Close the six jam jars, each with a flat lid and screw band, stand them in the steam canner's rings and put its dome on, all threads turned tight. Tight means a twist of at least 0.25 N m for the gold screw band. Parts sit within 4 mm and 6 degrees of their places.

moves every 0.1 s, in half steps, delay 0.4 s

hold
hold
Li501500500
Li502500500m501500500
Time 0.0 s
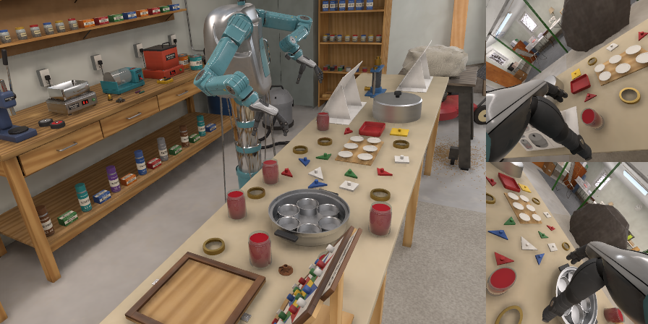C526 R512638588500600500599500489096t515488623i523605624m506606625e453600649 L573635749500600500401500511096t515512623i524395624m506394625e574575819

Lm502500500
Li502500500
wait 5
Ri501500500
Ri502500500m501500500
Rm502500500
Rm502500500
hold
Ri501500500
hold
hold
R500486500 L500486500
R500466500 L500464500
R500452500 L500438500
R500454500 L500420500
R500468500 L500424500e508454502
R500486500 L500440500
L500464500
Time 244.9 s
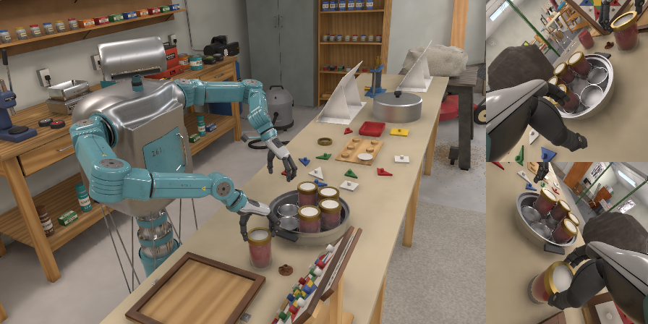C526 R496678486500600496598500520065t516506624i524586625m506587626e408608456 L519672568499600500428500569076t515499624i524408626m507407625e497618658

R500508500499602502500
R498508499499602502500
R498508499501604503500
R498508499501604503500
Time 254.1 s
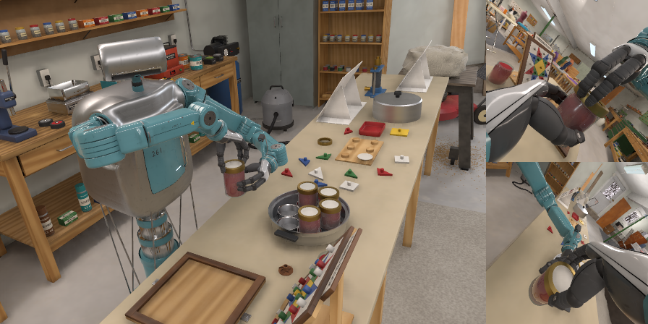C526 R479635522501600499575500566065t515506624i524586625m507587626e408586458 L481650522407509463463500593063t515492624i524413626m506414625e490649628

R502500501503608499500 L499500502500488500500
R502498501500612500500 L499498502500488500500
R502498501499612502500t505537494m499483497e569470585 L499498504500488500500
R502498501499612502500 L499498502500488500500
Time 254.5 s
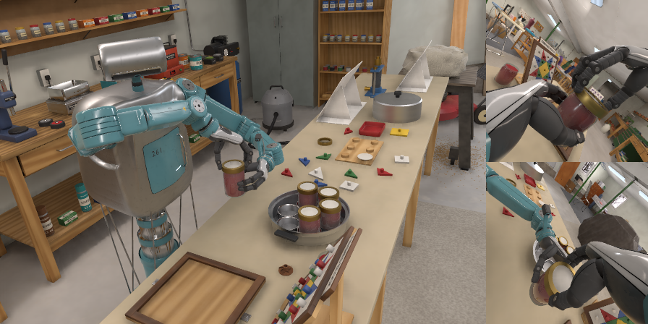C526 R479635522500600500600500508065t515506624i524586625m507587626e408576462 L481651522410508457457500590063t515492624i524414626m507414625e489650632

R500500500499612502500e559480592 L499500502500488500500
R498500499499612502500 L497500501500488500500
R497498501499602502500e544502573 L497500501500490500500
R497500501499578502500 L497500501498492499500
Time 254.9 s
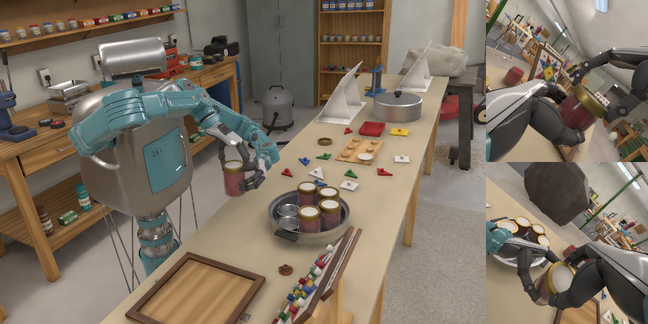C526 R480635522501600501576500435065t515506624i524586625m507587626e420571475 L481650522414508449449500586063t515492624i524414626m506414625e489650636

R499500502499554502500e518498542 L498500499498494499500
R499498502501536503500
R499498502501526503500t502537494
R497498501502522501500
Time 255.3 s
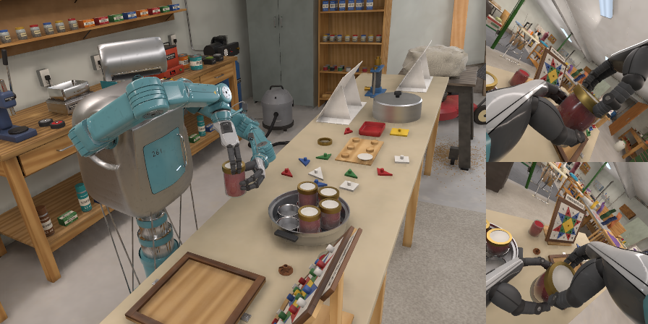C526 R480636521501600499507499400065t516506624i524586625m506587626e432570494 L481651522419508442442500581063t516492624i524413626m506414625e488650640

R499498502502520501500
R499498502502514501500
R499498504502510501500
R499498502502506501500e505510497
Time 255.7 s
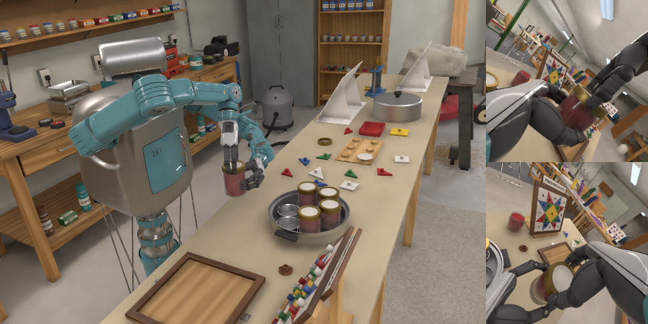C526 R480636521500600499485499401065t516506624i524586625m506587626e434570498 L481651522420508441441500581063t516492624i524413626m506414625e488650640

R499498502502506501500e506516494
R499500502502508501500e506514496
R499500502500508500500e504510499
R499498502500508500500e506512500 L500498500
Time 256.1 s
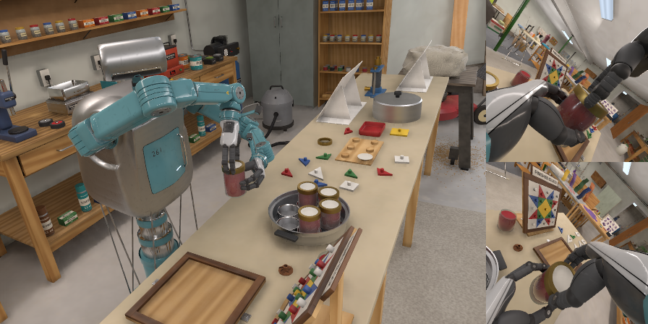C526 R480636521500600499477499403065t516507625i524586625m506587626e435571499 L481651522419508441441500581063t516492624i524414626m507414625e488650640

R499498502502508501500e505512497
R499498502502506501500e505512497
R499498502502506501500e503510497
R499498502501508498500e503510497
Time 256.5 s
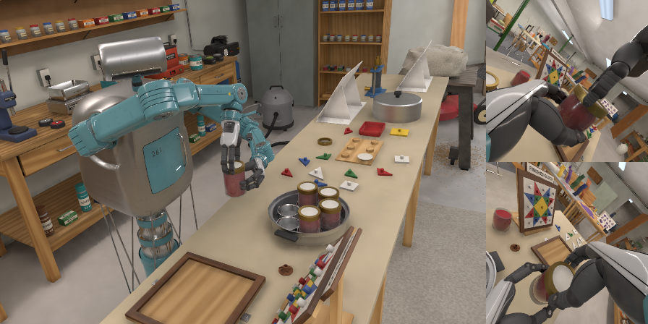C526 R480636521500600499472499404065t515506625i524586625m506587626e436573498 L481651522419508441441500581063t515492624i524414626m507414625e488650640

R500498500501508498500 Lt505464493m499519497
R500498500502508501500
R499500502502508501500
R499500502500508500500
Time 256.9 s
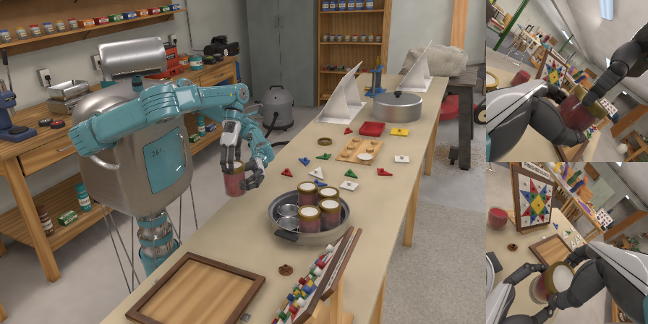C526 R480636521499600499468499405065t515507624i524586625m506587626e437576498 L481651522419508441441500581063t515492624i524414626m507414625e488650640

R499498502500508500500
R499498502502508501500
R499500502502508501500
R499500502500508500500
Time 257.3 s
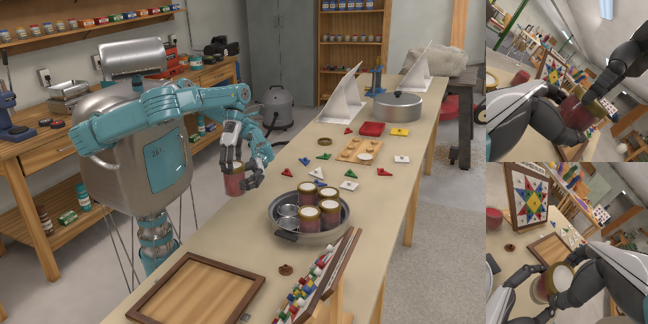C526 R480636521500600499463499407065t514507624i524586625m506588626e438577498 L481651522419508442441500581063t516492624i524414626m506414625e488650640

R499498502500510500500
R500498500503510499500
R500498500500500500500 L500500500500500500500
Rt508536494
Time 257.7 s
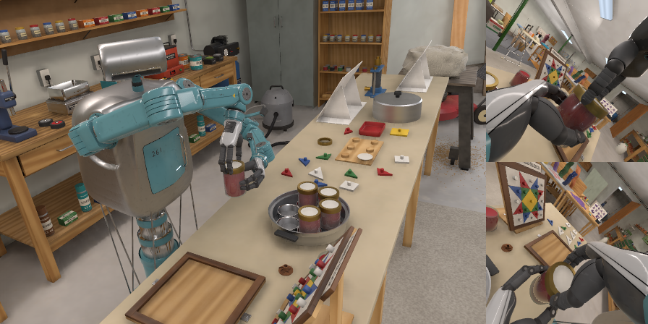C526 R480636521499600499459499409065t513507624i524586625m507588626e438577498 L481651522419508442442500581063t516492624i524414626m506414625e488650640

hold
hold
hold
R500498500500510500500e499492508
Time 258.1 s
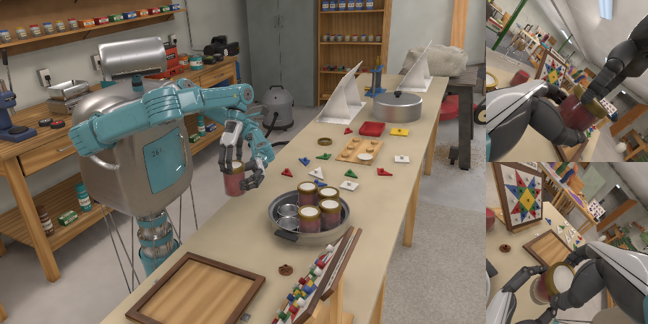C526 R480636521499600499457499410065t513507624i524586625m507588626e438578499 L481651522419508442442500582063t516492624i524414626m506414625e488650640

R500496500500518500500e501494511
R499496502500516500500
hold
Rt509536494m499482497
hold
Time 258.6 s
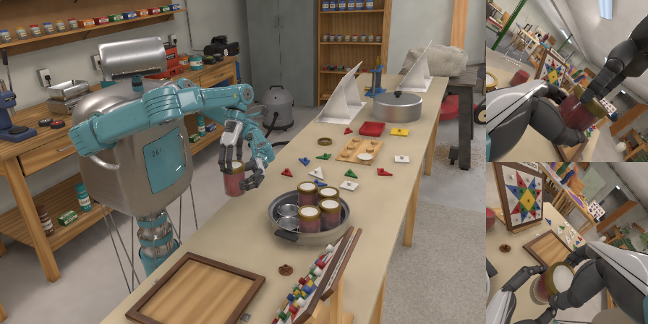C526 R480636521499600499456498410065t513507624i524586625m507588626e438577500 L481651522419508443442500582063t516492624i524414626m506414625e488650640

hold
R500498500 Lt501481499i499509500m500509499
Rt510536494 Lt500501500i500501500m500501500
Li500499500m500499500
Lt500501500i500498500m500499500
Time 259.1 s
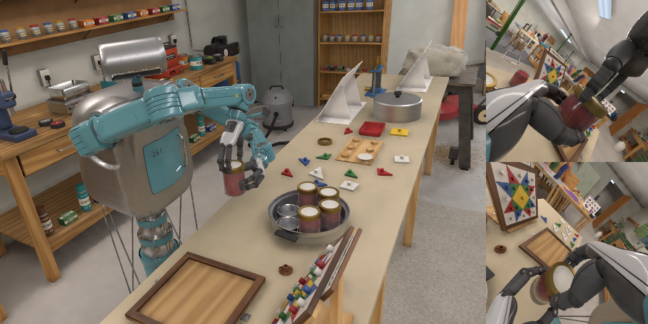C526 R480636521499600499451498413065t513507624i525586625m507588626e439577500 L481650522418508443443501582063t516492624i524414626m506414626e488651640

Lt500501500i500498500m500498500
Rt501537493m500484497 Lt500502500i500497500m500498500
Lt500508500i500492500m500492500
Lt500506500m500492499
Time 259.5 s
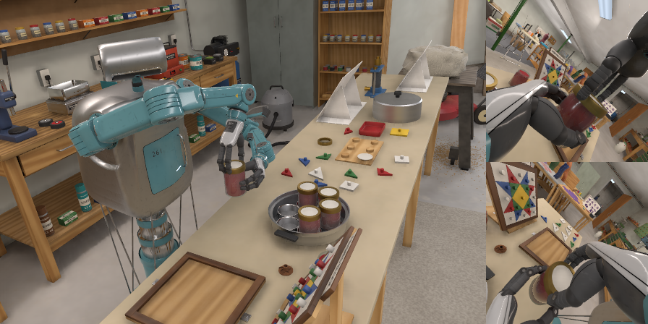C526 R480636521499600499450499413065t519506625i524586625m506586626e439577500 L481650522419508442442500582067t516494624i524412626m506412626e488651640

Rt498537493 Li500496500m500495499
Lt499500500i500501500m500501500
L508498507i500503500m500503500
Rt498536494m501484497 L526496519
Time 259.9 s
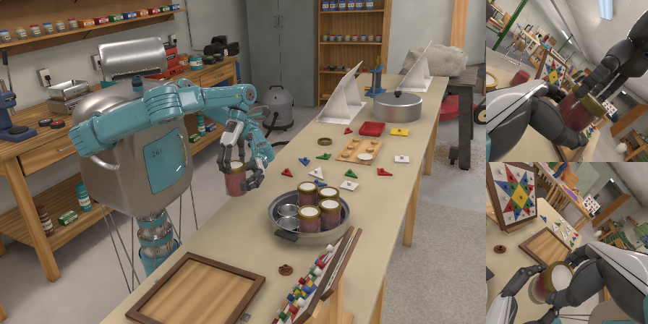C526 R480636521499600499449498414065t521506625i523586625m505586626e439577500 L481651522419508442442500581077t516498625i524406626m506407626e488650640

L543496530
L551496537
R504498499500490500500 L554496542501500498500
R515502500500472500500 L553498544504500493500
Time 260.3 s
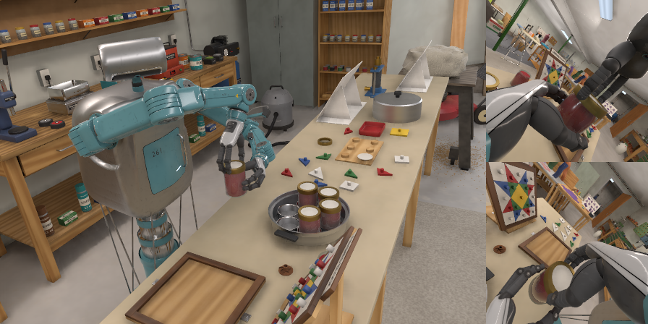C526 R480636521499600499449498414065t518506625i523586625m505586626e439577500 L483650524419508442442500581078t515500624i524407626m506406625e488650641

R528504503501448498500e502514488 L551506550517498478500
R539508504501428498500t500536494e502522480 L550518560533496456500
R545510504501416498500 L546528567547494439500
R547510503501408498500 L542536572554492429500
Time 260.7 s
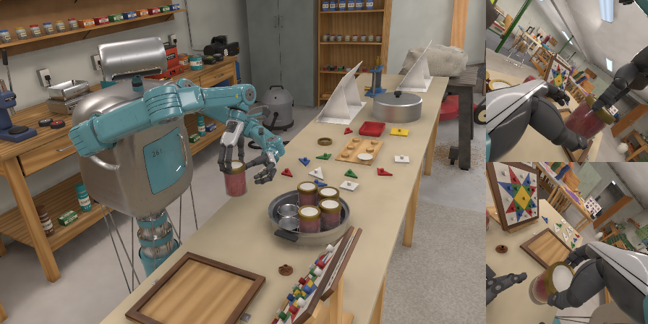C526 R481636521499600499454498411065t517506625i524586625m506587626e439577500 L493650531419509442442501581078t515500625i524407626m506407625e488649644

R549508503501406498500 L539540574560494425500
R551510504501406498500 L540542572562494425500
R551510504501406498500e477502453 L541542570561492427500
R551510504501404498500e478510451 L538542565560492431500
